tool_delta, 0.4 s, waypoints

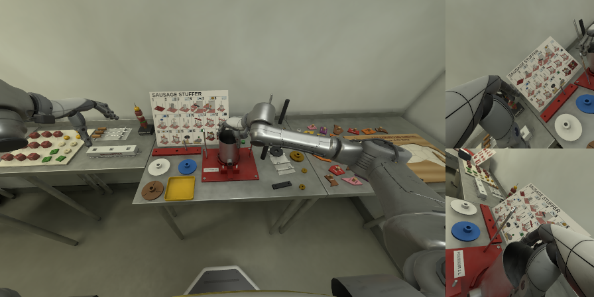R 29 485 522, -11 99 10, -71 -14 69, 100, tips 10 -5 133, 25 112 135, 7 111 135, -11 108 132. L -405 323 399, 4 98 17, -20 17 -96, 104, tips 9 10 133, 25 -112 135, 6 -113 135, -11 -113 131. Base. Head -3 46. Camera 637, 0 72 69, 100 0 0

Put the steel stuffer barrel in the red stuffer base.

R500502495501502498485t499532501i497480504m501491500r501494501 L500499500500500500500 B500500500
